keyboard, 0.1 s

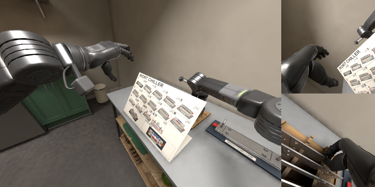R 372 400 524, 0 100 0, 83 0 55, 0, tips 15 40 123, 24 53 125, 6 53 125, -10 40 59, -21 41 54. L -68 104 348, 26 67 69, -61 67 -43, 84, tips 15 3 124, 21 -96 126, 4 -96 125, -13 -97 122, -28 -97 106. Base. Head 1 18. Camera 476, 0 53 85, 100 0 0

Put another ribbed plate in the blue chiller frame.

R> r17
